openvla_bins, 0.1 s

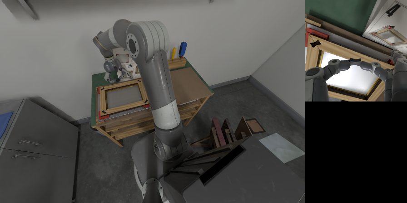R -268 -169 788, 0 56 83, 80 -50 33, 23, tips 0 -26 158, 30 99 175, 0 20 160, -30 96 175. Base. Head -29 56. Camera 664, 0 -56 -83

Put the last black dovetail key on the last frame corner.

107 135 123 128 120 115 14 128 128 128 128 128 128 128 128 128 128 128 128 128 128 128 128 128
